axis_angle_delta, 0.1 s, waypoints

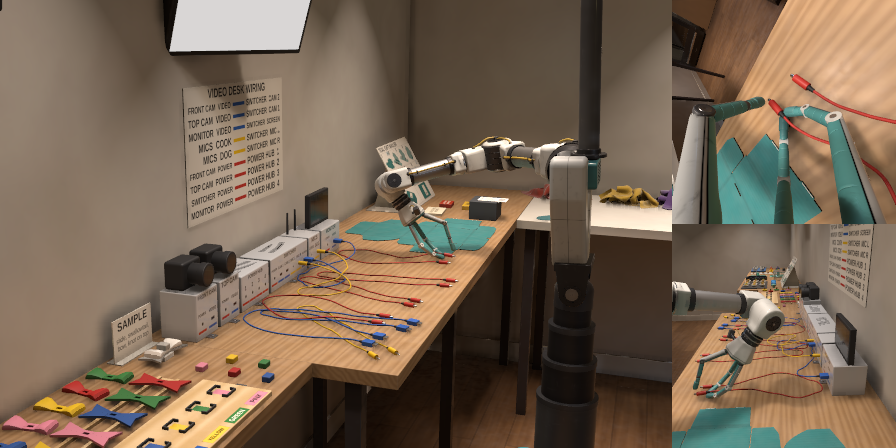R 452 -402 16, -63 -6 -77, 77 8 -64, 22, tips 0 -40 200, 6 3 199, -6 3 200. Base. Camera -154 2176 717, 35 -91 -22, -93 -36 0

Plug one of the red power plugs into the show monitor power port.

position: 0.0 0.0 0.0; rotation: 0.08 -0.98 -0.17 0.8; gripper: 1.6; thumb: 0.0 0.9 0.0; index: 0.0 0.0 0.0; middle: 0.1 0.0 0.0
base: 0.0 0.0 0.0
